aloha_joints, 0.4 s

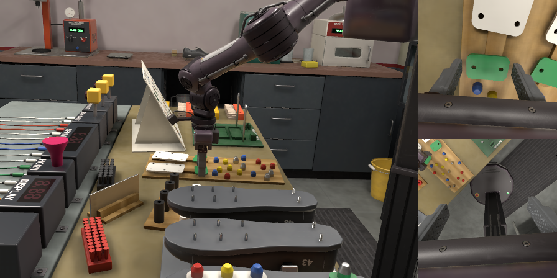R joints 148 11 -101 98 -84 56 175, 376 24 590, 0 0 -100, 0 -100 0, 110. L joints 24 56 -51 83 -63 -28 137, 409 364 28, 0 0 -100, 63 -78 0, 69. Torso joints 939. Base. Camera -238 1269 487, 54 -78 -32, -81 -58 5
[0.411, 0.979, -0.886, 1.452, -1.095, -0.497, 2.386, 0.63, 2.580, 0.197, -1.759, 1.709, -1.460, 0.969, 3.046, 1.00, 0.939, 0.000, 0.000, 0.000]

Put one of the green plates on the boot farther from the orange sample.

[0.414, 0.976, -0.886, 1.446, -1.096, -0.495, 2.383, 0.48, 2.580, 0.196, -1.760, 1.708, -1.461, 0.970, 3.045, 1.00, 0.939, 0.000, 0.000, 0.000]
